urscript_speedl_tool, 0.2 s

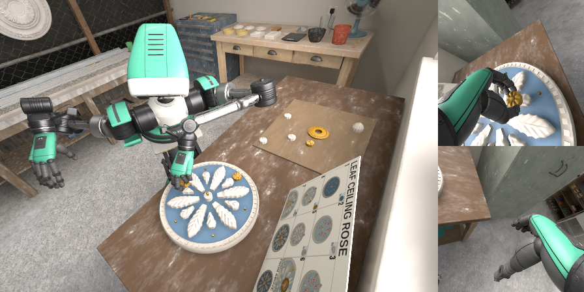R -566 466 436, 1 100 2, 10 2 -99, 96, tips 15 -12 123, 21 106 124, 4 107 126, -12 107 121, -28 104 102. L -197 601 462, 1 100 1, 35 -1 94, 28, tips 15 -26 124, 25 -68 125, 6 -69 125, -10 -43 56, -22 -41 51. Base. Camera 1486, -7 68 73, 99 10 0

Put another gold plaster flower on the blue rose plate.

speedl(in_tool([0.000, 0.000, 0.000, 0.00, 0.00, 0.00]), a=5) # right
rq_move(0) # right
set_thumb([0.000, 0.000, 0.000]) # right
set_index([0.000, 0.000, 0.000]) # right
set_middle([0.000, 0.000, 0.000]) # right
set_ring([0.000, 0.000, 0.000]) # right
set_little([0.000, 0.000, 0.000]) # right
speedl(in_tool([0.150, -0.007, 0.048, -0.01, 0.03, 0.10]), a=5) # left
rq_move(221) # left
set_thumb([0.000, 0.000, 0.000]) # left
set_index([0.000, 0.000, 0.000]) # left
set_middle([0.000, 0.000, 0.000]) # left
set_ring([0.000, 0.000, 0.000]) # left
set_little([0.000, 0.000, 0.000]) # left
set_base([0.000, 0.000, 0.00])
